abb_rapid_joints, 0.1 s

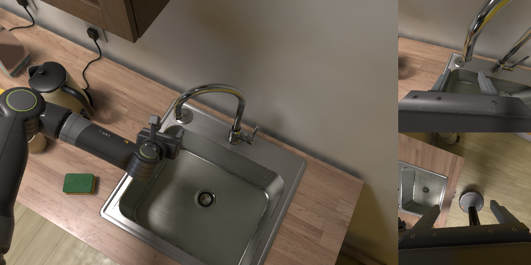R joints 121 -8 5 28 -116 34, 596 92 1481, 0 0 -100, 0 -100 0, 110. L joints -22 81 113 23 -82 105, 350 673 1133, 18 74 -64, 97 -24 0, 59. Torso joints 912. Camera 465 247 2039, -3 42 -91, 100 8 1
T_ROB_R: MoveAbsJ [120.7,-8.0,5.1,27.6,-115.8,34.0], vmax, fine, tool0;
T_ROB_R: g_MoveTo 110.0;
T_ROB_L: MoveAbsJ [-22.3,80.6,112.5,23.2,-82.1,105.5], vmax, fine, tool0;
T_ROB_L: g_MoveTo 59.1;
Set_torso [911.8];

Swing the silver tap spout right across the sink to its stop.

T_ROB_R: MoveAbsJ [120.0,-8.1,6.5,27.5,-116.5,34.4], vmax, fine, tool0;
T_ROB_L: MoveAbsJ [-21.4,80.7,105.9,22.8,-75.6,101.7], vmax, fine, tool0;
T_ROB_L: g_MoveTo 57.6;
